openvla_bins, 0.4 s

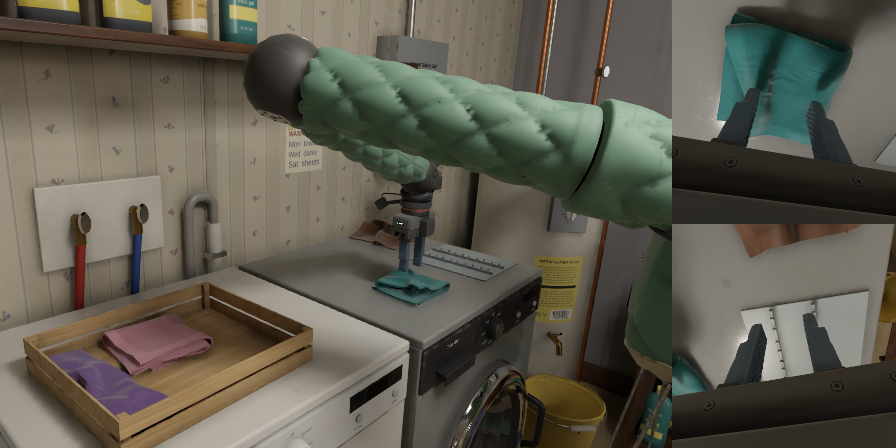R 246 -29 1431, -4 97 26, 62 -18 76, 38. L 174 92 1166, -4 96 26, 66 -17 73, 48. Base. Camera 449, 4 -97 -26

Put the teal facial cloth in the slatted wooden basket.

128 128 128 128 128 128 87 143 131 146 128 128 128 110 128 128 128
